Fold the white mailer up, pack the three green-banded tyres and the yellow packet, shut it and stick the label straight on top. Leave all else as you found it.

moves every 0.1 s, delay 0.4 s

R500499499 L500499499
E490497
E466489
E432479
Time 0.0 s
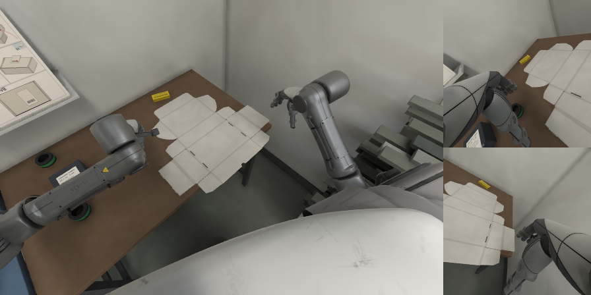C556 R559638380500600500461500592104t509490633i525612635m507613635r489613631e597632287 L431641345500600500540500408104t509510633i525388635m506387635r489387631e382608256 E478556

E400469
E380464
E377463
E391467
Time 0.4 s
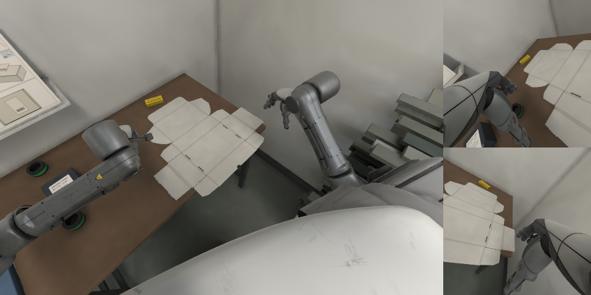C555 R548639383500600500454500589104t509490633i525612635m507613635r489613631e592632294 L423642339500600500546500411104t509510633i525388635m506387635r489387631e380608247 E474555

E422476
hold
hold
hold
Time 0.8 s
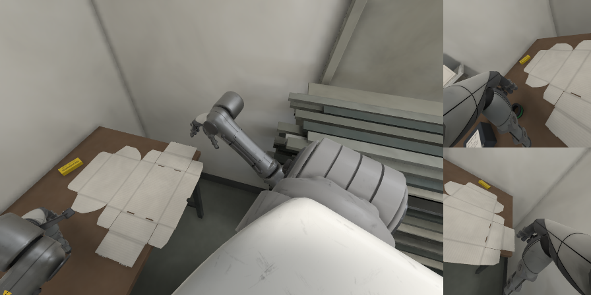C547 R472642385500600500418500557104t509490633i525612635m507613635r489613631e553635326 L382644287500600500582500443104t509510633i525388635m506387635r489387631e387611187 E446547

hold
hold
hold
hold
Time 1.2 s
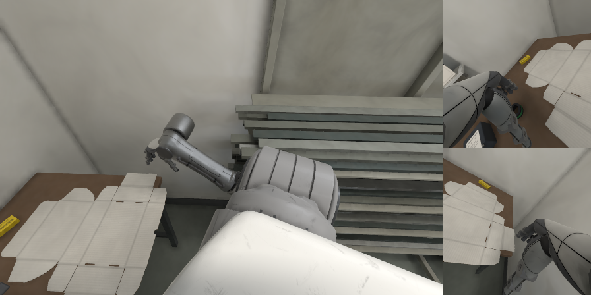C543 R441643375500600500408500539104t509490633i525612635m507613635r489613631e533636334 L373646261500600500592500461104t509510633i525388635m506387635r489387631e399612163 E434543

E507501
E528504
E559508
E592512
E621516
E640518
E648519
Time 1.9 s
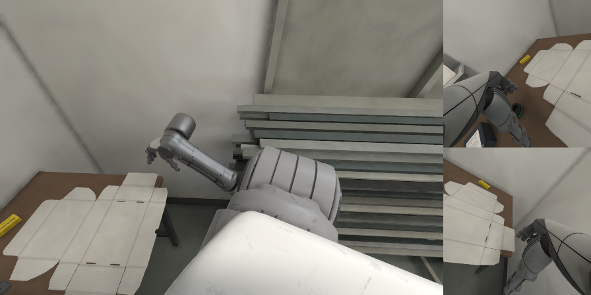C543 R445643376500600500409500542104t509490633i525612635m507613635r489613631e535636333 L374646264500600500591500458104t509510633i525388635m506387635r489387631e397612166 E436543

E643518
E626516
E598513
E562508
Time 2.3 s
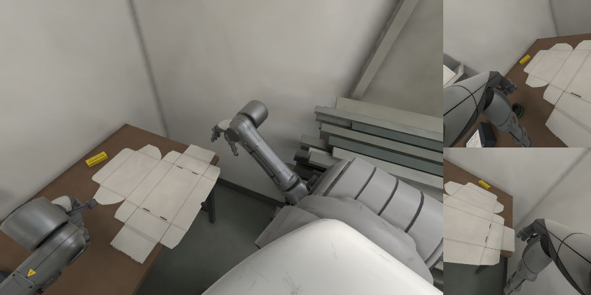C546 R502642388500600500430500572104t509490633i525612635m507613635r489613631e571635315 L396645309500600500570500428104t509510633i525388635m506387635r489387631e381611209 E457546

hold
hold
hold
hold
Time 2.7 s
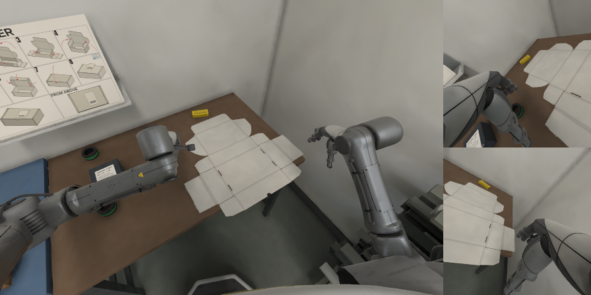C551 R597640358500600500487500599104t509490633i525612635m507613635r489613631e608634258 L464643359500600500513500401104t509510633i525388635m506387635r489387631e393610287 E494551

hold
hold
hold
Re512493497
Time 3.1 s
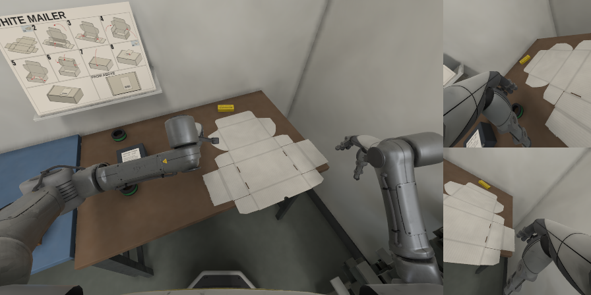C552 R610640347500600500498500600104t509490633i525612635m507613635r489613631e611633247 L479643362500600500502500400104t509510633i525388635m506387635r489387631e400609299 E500552

Re526484491
Re534477489
Re535474490
R500498499
R500500499
hold
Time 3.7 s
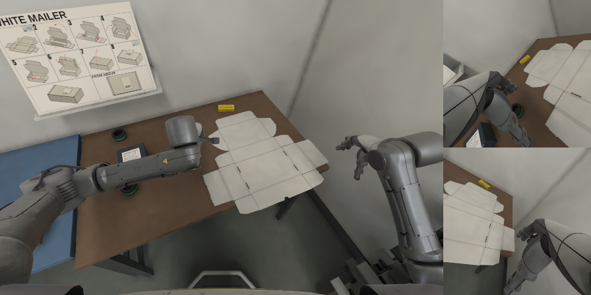C552 R610640347500600500498500600104t509490633i525612635m507613635r489613631e616630245 L479643362500600500502500400104t509510633i525388635m506387635r489387631e400609299 E500552

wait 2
R500499499
Re492505505
Re487508507
Re486508507
hold
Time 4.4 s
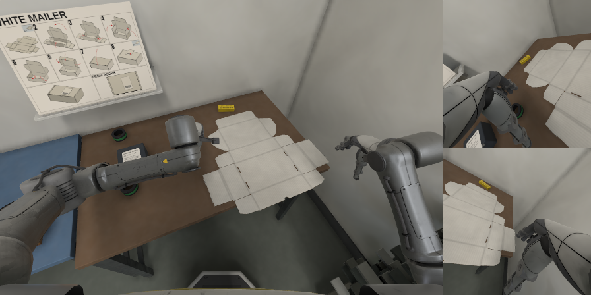C552 R610640347500600500498500600104t509490633i525612635m506613635r489613631e617629244 L479643362500600500502500400104t509510633i525388635m506387635r489387631e400609299 E500552

hold
hold
hold
R492499498t500502501i500498501m500498500r500498500 L495503504500498500500t500498501i500502501m500502500r500502500
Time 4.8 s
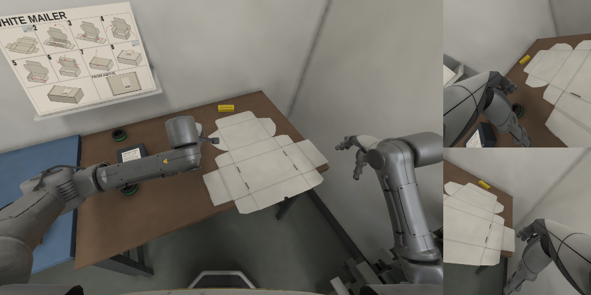C552 R610640347499600500498500600104t509490633i525612635m506613635r489613631e613632246 L478643362500600500502500400104t509510633i525388635m506387635r489387631e400610299 E500552

R483500497t501505501i500495501m500494500r500494500 L489508511500495500500t500497501i500504501m500501500r500505500
R470500496t501508500i500492500m500491500r500492500 L480514519500491500500t500491502i500505501m500503500
R459500495t502509500i500492499m500490500r500490500 L474519526501489499500t500498500i500498499m500501500r500501500
R454500499t502510500m500490500r500490500 L470522530501487499500t500499499i500497498m500503500r500501500
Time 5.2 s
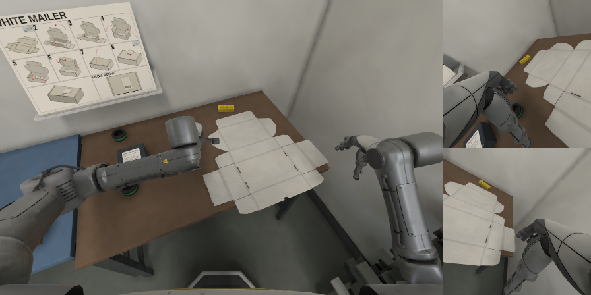C552 R610640347500600500498500600104t509490633i525612635m506613635r489613631e612632246 L479643362500600500502500400104t509510633i525388635m506387635r489387631e400610299 E500552

R455502507t502510500i500495499m500490500r500490500 L469523530500486500500t499494501i500497499m500503500
R461504519t502510500i500493500m500490500r500490500 L470523530500486500500t500501500i500493498m500501500e505500503
R469506531t501504500m500495500r500495500 L472524530501487500500i501496498m500501500e506500504
R476506538t501504500i500494500m500495500r500495500 L478529524501490500500t500495500i500496499m500502500e508504501
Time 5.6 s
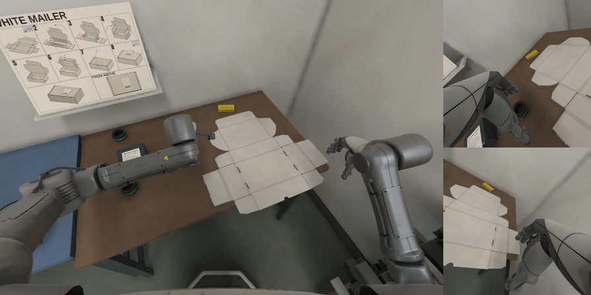C552 R599641346500600500498500600087t510499634i525602636m506603635r489604631e607635246 L471649370500600500514500401094t510503635i524396637m506390635r489391631e399611297 E500552

R481506541i500495500 L485532515501493500500t500485501i500503500m500505500e510508499
R483506541t500503500i500498500m500499500r500498500 L492528506t500503499i500494498m500499500e509508497
R485505539t501511499i500494500m500497499 L497520501i500498499m500498500e507507497
R488503529t500501500i500499500m500499500 L499511499e505504499
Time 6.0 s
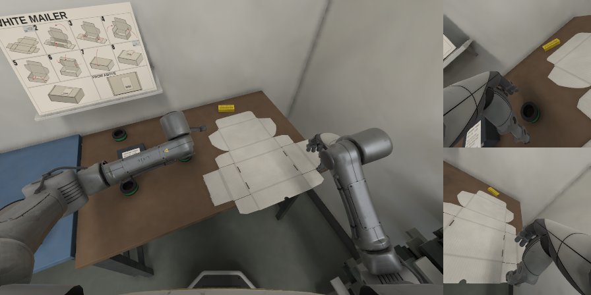C552 R582643353500600500498500600067t512510634i525594635m506592635r489592631e599638256 L459659383500600499533499405095t510504634i524393637m506392635r489392631e402611298 E500552

R493502519i500499500 L500503499501499500500e503501501
R497501509i500501500m500501500
Rm500501500 L501498498
hold
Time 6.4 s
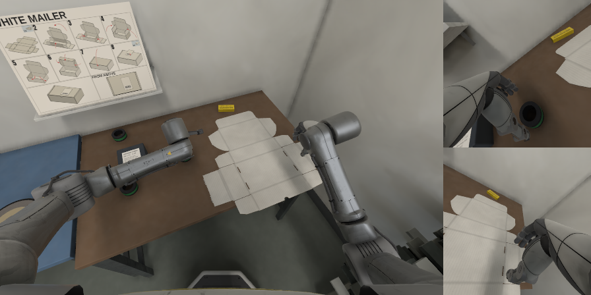C552 R574646370500600499498501600058t513515634i525589635m506589635r489589631e593635270 L455671387500600499538499408094t510502634i525391636m506393635r489392631e405614297 E500552

hold
hold
hold
R500498498
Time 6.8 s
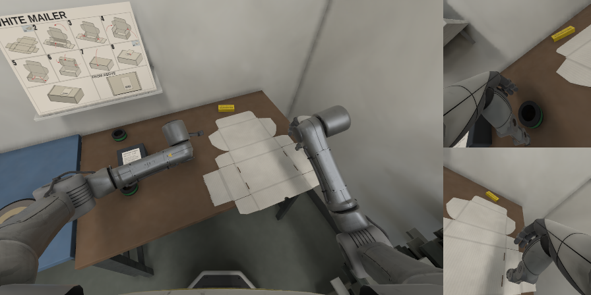C552 R572646376500600500498500600058t513514634i525588635m506588635r489589631e591634274 L455672387500600500539500408097t509505634i524392636m506393635r489392631e405614296 E500552

L500498499
hold
hold
hold
L500507499t501496500i500502500m500504500r500504500
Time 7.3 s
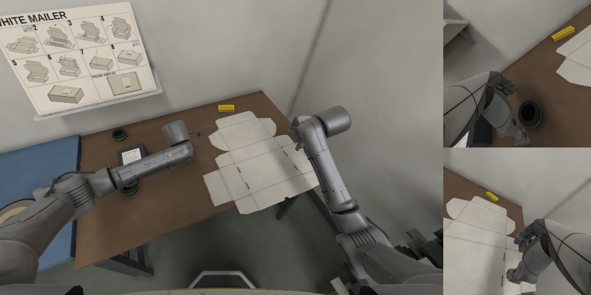C552 R572646376500600500498500600059t513514634i525588635m506589635r489589631e591634274 L455672387500600500539500408097t509505634i524392636m506393635r489392631e405614296 E500552

L500515500t501493500i500506499m500507500r500507500
L501522500t502490500i500508499m500510500r500510500
L501524500t502490500i500509500m500510500r500510500
L500523499t502490500i500510500m500510500r500510500
L500518499t502490500i500511500m500511500r500510500
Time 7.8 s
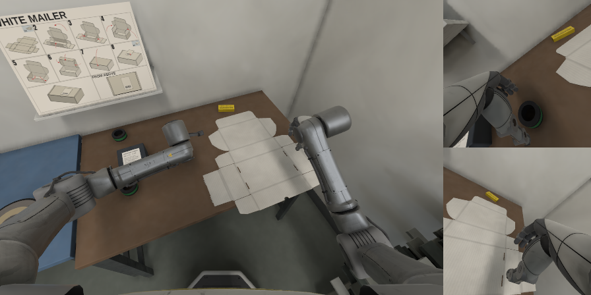C552 R572646376500600500498500600059t513514634i525588635m506589635r489589631e591634274 L455673387500600500539500408095t510504634i524393636m506393635r489393631e405615296 E500552

L499510499t502490500i500511500m500506500r500505500
Lt501496500i500499500m500499500r500505500
Lt500501500i501500500m500500501r500504500
Lt500495500i500505500m500503500
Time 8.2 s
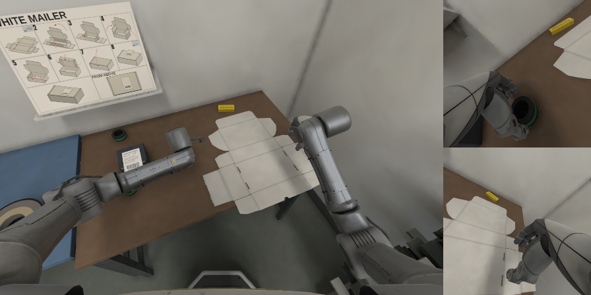C552 R572646376500600500498500600059t513514634i525588635m506589635r489589631e591634274 L455683387500600499539499408070t512492634i524405635m506406635r489406631e409618295 E500552

Lt500495500i500507500
Lt500495500
Lt500495500
Lt500495500
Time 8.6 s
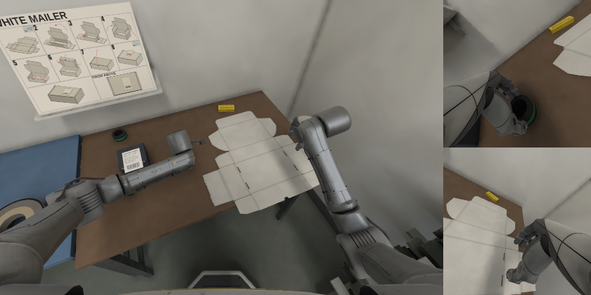C552 R572646376500600500498500600059t513514634i525588635m506589635r489589631e591635275 L455685388500600501539501408060t513485634i525409635m506409635r489414631e410619295 E500552

Lt500496500i500504500m500502501
L500501498500500500500t500499500i500501500m500501500
L500498498t500501500i500499500m500499500
Lr500499500
Lt500501500i500499500m500499500r500498500
L500502499t500502500i500499500m500499500
L500505499t499504500i500497500m500497500r500496500
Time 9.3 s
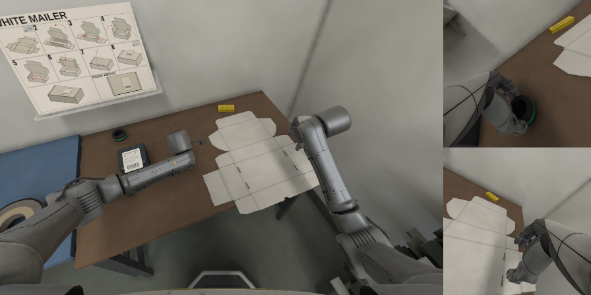C552 R572646376500600500498500600059t513514634i525588635m506589635r489589631e591634274 L455685388500600501539501408059t513485634i525410635m506410635r489415631e410619295 E500552

L500506499t499508500i500493500m500492501r500491500
L500506499t498510500i500491500m500489501r500487500
L500503499i500495500m500493501e502498504
Li500499500m500499500
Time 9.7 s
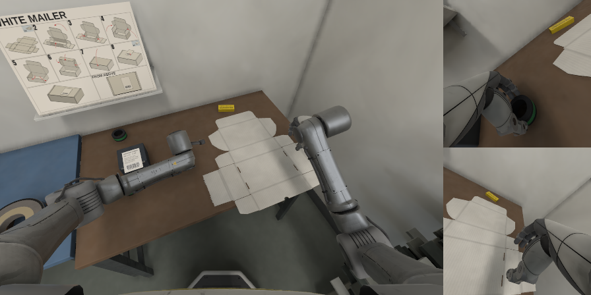C552 R572646376500600500498500600059t513514634i525588635m506589635r489589631e591634274 L455685388500600501539501408062t513486634i525408635m506408634r489413631e410619295 E500552

Lm500503500
L500499499
Lt500499500i500502500r500502500
Lt501496500i500505500m500504500r500505500
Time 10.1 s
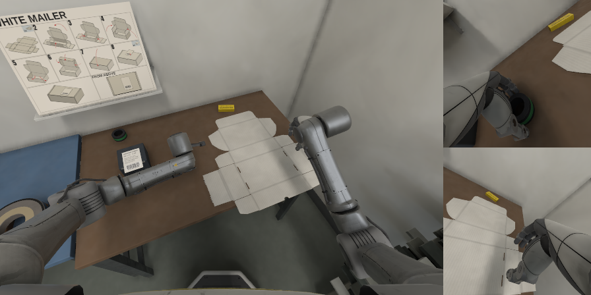C552 R572646376500600500498500600059t513514634i525588635m506589635r489589631e591634274 L455688387500600501539501408080t511495634i525400635m506398635r489402631e411619295 E500552

Lt501492500i500508500m500507500r500509500
Lt502490500i500510500m500510500r500510500
Lt502490500i500510500m500510500r500511500
Lt501492500i500505500m500502500r500505500
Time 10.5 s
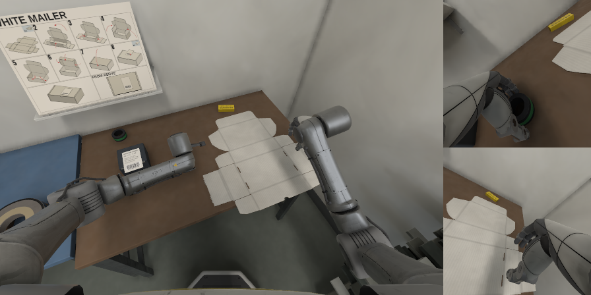C552 R572646376500600500498500600059t513514634i525588635m506589635r489589631e591634274 L455688388500600501539501408080t511497634i525401635m506400635r489401631e410619295 E500552

Lt500496500m500501500r500503500
Lt501483498i499508499m500504499
Lt502472495i498515498m500509498
Lt502469494i498518498m500510498
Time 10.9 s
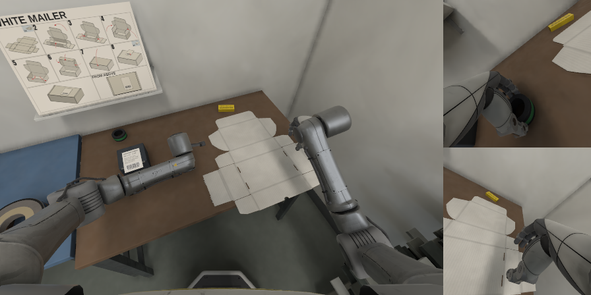C552 R572646376500600500498500600059t513514634i525588635m506589635r489589631e591634274 L455688388500600501539501408062t512489634i525411636m506410636r489414631e410619295 E500552

Lt502468494i498521497m500513498r500501500
Lt502469494r500503500
Lt502468493
L500499499499500500500t502468493
Lt502468493i499520497r500504499
Lt502469494m500512498
Lt502470494i498519497
Lt502470494m500511498r500503500
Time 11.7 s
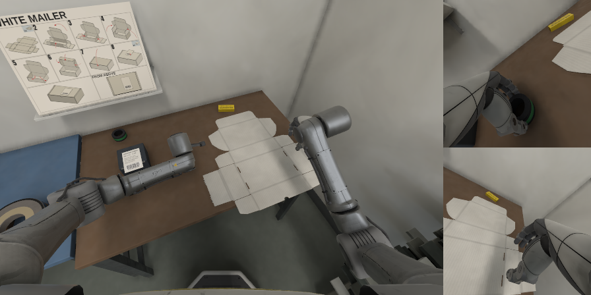C552 R572646376500600500498500600059t513514634i525588635m506589635r489589631e591634274 L455688388500600501539501408059t513486634i525412635m506410635r489416631e410619295 E500552

Lt501472495i498518498
L500498499t501473495i499517498m500510498r500502500
L500492499t501473495
L499483497t501474496
L495472487t501473496
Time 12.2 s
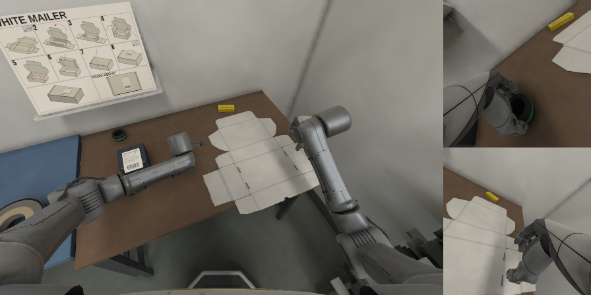C552 R572646376500600500498500600059t513514634i525588635m506589635r489589631e591634274 L455688388500600500539500408059t513486634i525412635m506410635r489417631e411619295 E500552

L489467474t501473496
L482473458t501472495e464498477
L477485444t501471495e460501466
L475491437t501471494r500503500e460501459
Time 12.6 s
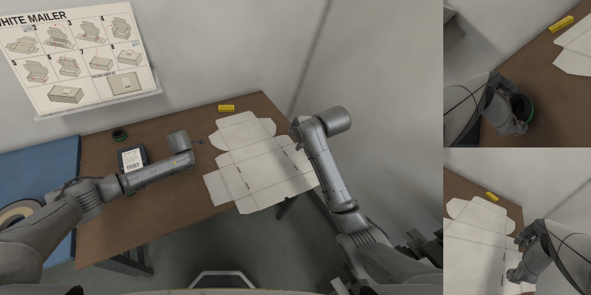C552 R572646376500600500498500600059t513514634i525588635m506589635r489589631e591634274 L455683387500600500539500408059t512487634i526412635m506410635r488417631e409618295 E500552

L473492437t501470494i498518497e461499457
L470493439t501470494e461494455
L465495441t501470494m500511498e461489453
L460497446t501469494e460481452
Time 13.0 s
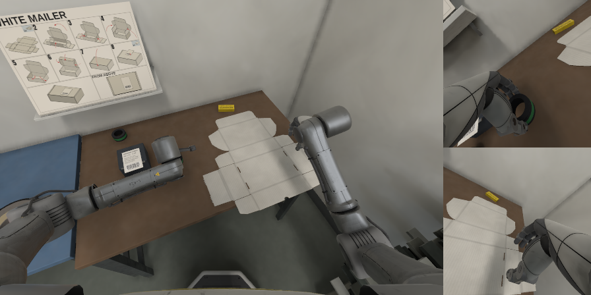C552 R572646376500600500498500600059t513514634i525588635m506589635r489589631e592634274 L448674368500600501539501408059t512487634i526412635m506410635r488417631e395618285 E500552

L455499449t501470494e460475452
L450501454t501470494m500510498e461468452
L446502458t501470494e463461453
L445502461t501471495i498517498r501502500e467456456
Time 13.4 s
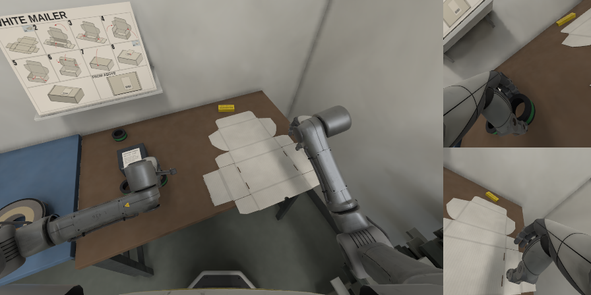C552 R572646376500600500498500600059t513513634i525588635m506589635r489589631e592634274 L435671343500600501539501408059t512487634i525412635m506411635r488418631e378616265 E500552

L445503462500499500500t501471495e472454459
L449509465t500471495m500510499e480460464
L456516470t500471495e488471471
L473526481t500471495
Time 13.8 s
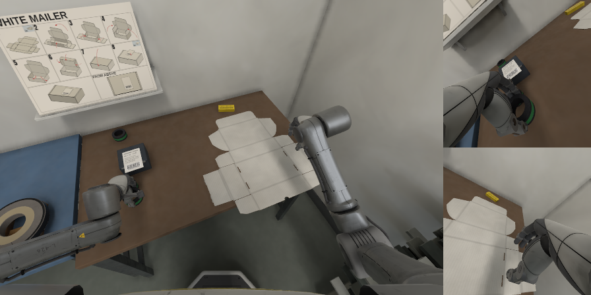C552 R572646376500600500498500600059t513514634i525588635m506589635r489589631e592634275 L414672324500600500539500408059t512487634i525413635m506411635r488418631e363602244 E500552

L490533491t500471494
L499528498t500471495
L501518499t500472495
L501507499t500471495
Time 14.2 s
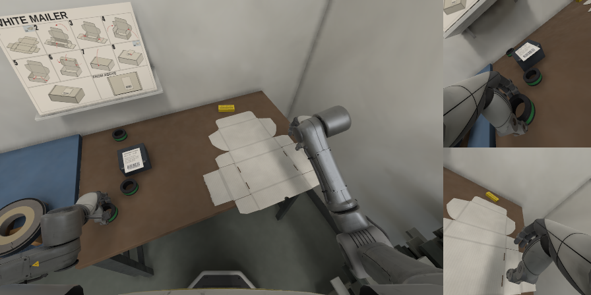C552 R573646376500600500498500600059t513514634i525588635m506589635r489589631e592634275 L394677311500600500539500408059t512487634i525412635m506411636r489418632e354586228 E500552

Lt500471495
Lt500471494
Lt500471494
L501500499t500478497i499513499m500507499r500502499
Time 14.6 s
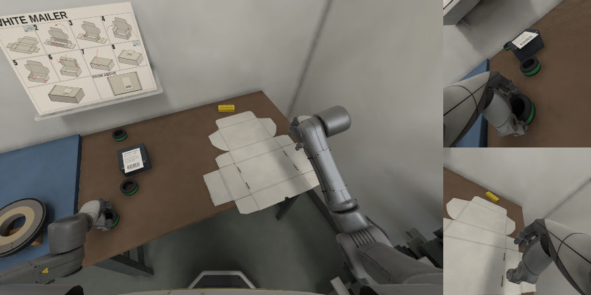C552 R573646376500600500498500600059t513514634i525588635m506589635r489589631e592634275 L393688310500600500539500408059t512487634i525412635m506411636r489418632e357592225 E500552

Lt500493500i500504500m500503500r500501500
Lt500501500i500499500m500499500r500499500
hold
Li500499500m500499500r500499500
L500499499t500501500m500499500r500498500
Lt500502500i500497500m500497500r500496500
Lt499507500i499493500m500494500r500491500
Lt499508500i499491500m500491500r500486500
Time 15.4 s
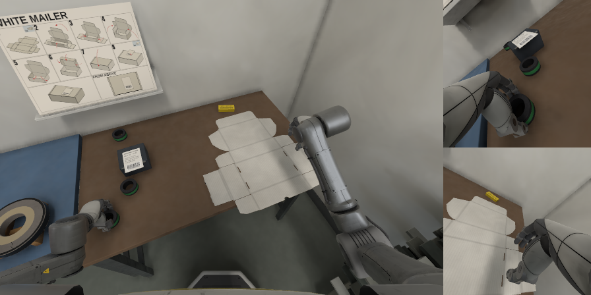C552 R572646376500600500498500600059t513514634i525588635m506589635r489589631e592634275 L393688310500600500540500408063t512489634i525410636m506409636r489416632e357593225 E500552

Lt499509500i500490500m500490500r500485500
Lt499509500i500490500m500490500r500487500
Lt499508500i500492500m500492500r500491500
L501499499m500496500
Lm500500499
